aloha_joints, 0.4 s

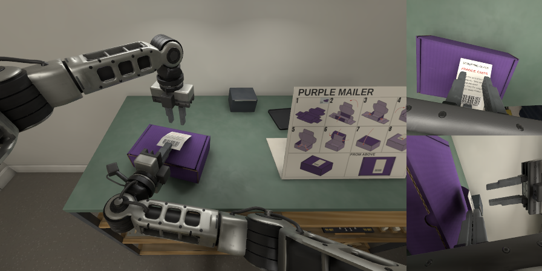R joints 31 -16 -81 73 -55 -99 -3, 444 107 127, 95 -28 -14, 13 -4 99, 0. L joints 85 19 -86 71 85 -90 36, 533 85 162, 0 0 -100, -27 -96 0, 30. Torso joints 438. Base. Head 0 46. Camera 121 0 513, 70 0 -72, 0 -100 0
[1.482, 0.329, -1.497, 1.232, 1.476, -1.579, 0.622, 0.27, 0.540, -0.286, -1.407, 1.280, -0.952, -1.725, -0.057, 0.00, 0.438, 0.000, 0.000, 0.000, 0.001, 0.800]

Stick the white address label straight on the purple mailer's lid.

[1.465, 0.325, -1.502, 1.226, 1.464, -1.563, 0.620, 0.27, 0.529, -0.290, -1.411, 1.249, -0.955, -1.710, -0.031, 0.00, 0.438, 0.000, 0.000, 0.000, -0.001, 0.801]
